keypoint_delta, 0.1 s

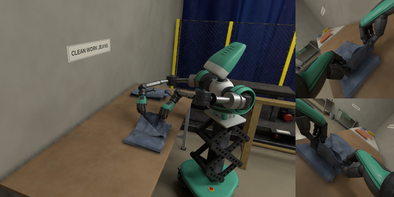R 3 722 1418, 11 97 -20, -10 -19 -98, 0, tips 19 49 121, 23 60 127, 4 53 124, -12 51 122, -28 52 109. L 139 721 1364, -22 97 -7, 66 20 73, 0, tips 19 -51 120, 22 -63 127, 4 -53 124, -12 -52 122, -27 -53 109. Base. Camera 1620, 1 39 92, 100 -4 0

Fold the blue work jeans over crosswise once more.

R503521510499499491499497491t498510496i498483494m500500499r500500500l500500500 L505520508493499494494498494t498494497i499517495m501501499r500499500l500500500 B500500500
